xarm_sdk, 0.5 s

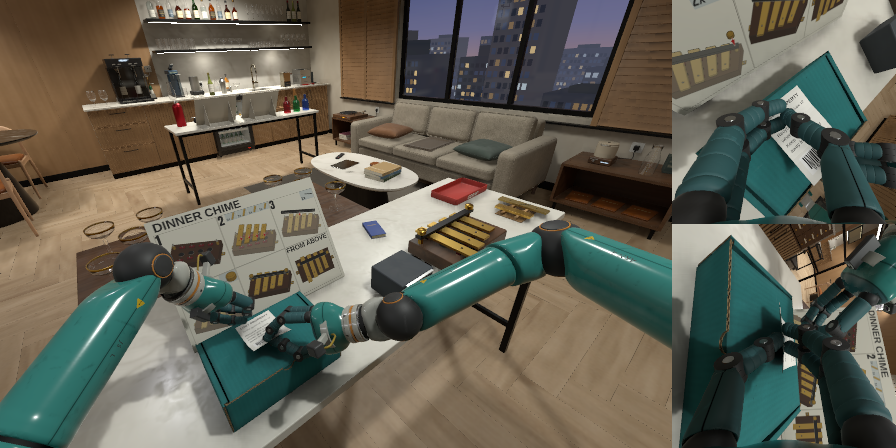R 559 37 917, 64 68 -36, 47 3 88, 0, tips 0 -8 145, 12 6 147, -12 6 147. L 645 69 921, 21 -50 -84, -56 -77 32, 0, tips 0 4 145, 12 -6 146, -12 -4 147. Base. Camera 163 134 1366, 75 -45 -49, -53 -85 -4
right.set_servo_cartesian([559.1, 37.1, 916.7, 112.3, -17.4, 130.0])
right.set_gripper_position(0)
right.move_thumb(0.0, -8.2, 145.4)
right.move_index(11.5, 5.5, 147.0)
right.move_middle(-11.5, 5.5, 147.0)
left.set_servo_cartesian([645.0, 69.4, 920.9, 159.2, -26.3, -26.4])
left.set_gripper_position(0)
left.move_thumb(0.0, 4.4, 145.2)
left.move_index(11.5, -5.6, 146.0)
left.move_middle(-11.5, -4.4, 146.5)
base.move(0.0, 0.0, 0.0)

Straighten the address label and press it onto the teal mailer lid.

right.set_servo_cartesian([559.3, 37.0, 916.6, 112.3, -17.4, 130.0])
right.move_thumb(0.0, -1.5, 142.5)
right.move_index(11.5, 1.6, 145.4)
right.move_middle(-11.5, 2.2, 145.7)
left.set_servo_cartesian([649.3, 47.0, 898.1, 159.3, -26.4, -26.3])
left.move_thumb(0.0, 1.6, 144.3)
left.move_index(11.5, -4.6, 145.5)
left.move_middle(-11.5, -1.5, 145.5)
